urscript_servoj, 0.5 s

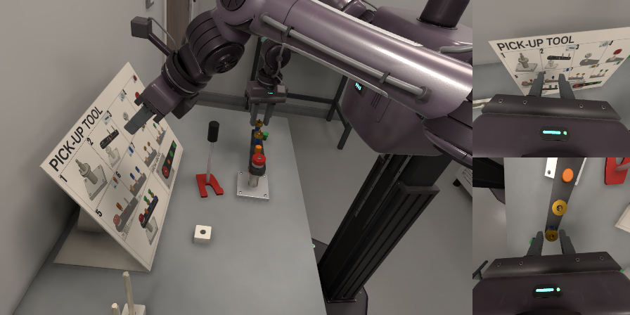R joints 128 37 -125 134 -62 14 -99, 344 -138 129, 0 0 -100, 98 18 0, 33. L joints 115 41 -102 93 -62 -2 -56, 649 141 283, 57 -21 -79, -35 -94 0, 30. Torso joints 739. Base. Camera 569 608 584, -18 -77 -62, -98 11 14
servoj([2.2339, 0.6430, -2.1834, 2.3390, -1.0894, 0.2446, -1.7302]) # right
rq_move(179) # right
servoj([1.9988, 0.7208, -1.7741, 1.6235, -1.0800, -0.0339, -0.9836]) # left
rq_move(186) # left
set_torso([0.739])
set_base([0.000, 0.000, 0.0000])

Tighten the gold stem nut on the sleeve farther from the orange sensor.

servoj([2.2880, 0.6174, -2.2446, 2.3434, -1.0271, 0.2597, -2.7673]) # right
set_base([0.000, 0.000, 0.0001])
